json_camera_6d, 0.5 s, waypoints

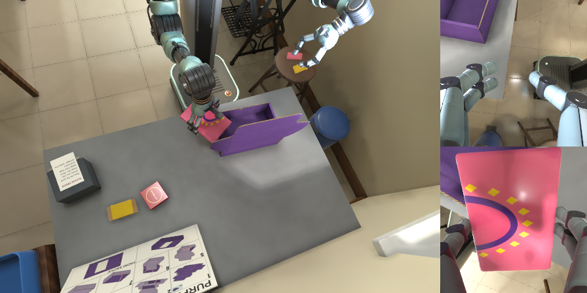R -54 -101 848, 1 33 94, -63 73 -26, 106, tips 0 -63 146, 12 59 147, -12 59 147. L 314 -351 923, -68 48 55, -40 -88 26, 40, tips 0 29 146, 12 -28 146, -12 -28 146. Base. Camera 895, 11 -33 -94
{"right": {"position": [-0.054, -0.101, 0.848], "rotation": [0.777, 0.592, -0.215, -0.629, 0.734, -0.255], "gripper": 0.106, "thumb": [0.000, -0.063, 0.146], "index": [0.012, 0.059, 0.147], "middle": [-0.012, 0.059, 0.147]}, "left": {"position": [0.314, -0.351, 0.923], "rotation": [-0.607, 0.044, -0.793, -0.404, -0.877, 0.260], "gripper": 0.040, "thumb": [0.000, 0.029, 0.146], "index": [0.012, -0.028, 0.146], "middle": [-0.012, -0.028, 0.146]}, "base": [0.000, 0.000, 0.000]}

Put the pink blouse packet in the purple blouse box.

{"right": {"position": [0.053, -0.107, 0.863], "rotation": [0.999, -0.034, -0.035, 0.021, 0.954, -0.298], "gripper": 0.091, "thumb": [0.000, -0.053, 0.147], "index": [0.012, 0.051, 0.148], "middle": [-0.012, 0.051, 0.148]}, "left": {"position": [0.314, -0.351, 0.923], "rotation": [-0.607, 0.044, -0.793, -0.404, -0.877, 0.260], "gripper": 0.040, "thumb": [0.000, 0.029, 0.146], "index": [0.012, -0.028, 0.146], "middle": [-0.012, -0.028, 0.146]}, "base": [0.000, 0.000, 0.000]}
